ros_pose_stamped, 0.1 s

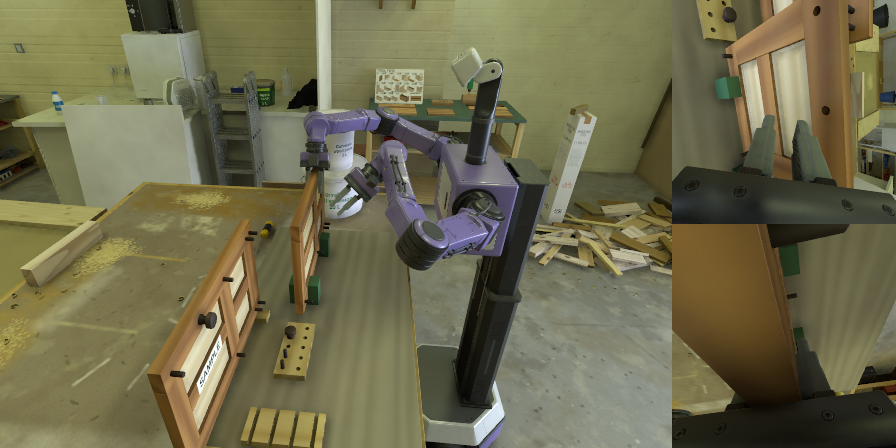R 554 11 284, 0 38 -93, -100 0 0, 28. L 460 192 318, 70 23 -68, 71 -29 64, 22. Base. Camera 363 1205 866, 9 -86 -51, -100 -10 0
right_pose: {position: {x: 0.5541, y: 0.0106, z: 0.2837}, orientation: {x: -0.694, y: 0.694, z: 0.135, w: 0.137}}
right_gripper: {position: 0.0284}
left_pose: {position: {x: 0.4595, y: 0.1923, z: 0.3181}, orientation: {x: 0.712, y: 0.577, z: 0.374, w: 0.144}}
left_gripper: {position: 0.0220}
base: {forward: 0.0000, left: 0.0000, turn_left: 0.000}

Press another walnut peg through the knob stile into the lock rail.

right_pose: {position: {x: 0.5566, y: 0.0124, z: 0.2706}, orientation: {x: -0.693, y: 0.693, z: 0.142, w: 0.139}}
right_gripper: {position: 0.0182}
left_pose: {position: {x: 0.4656, y: 0.2604, z: 0.3046}, orientation: {x: 0.744, y: 0.576, z: 0.327, w: 0.087}}
base: {forward: 0.0001, left: 0.0000, turn_left: 0.000}
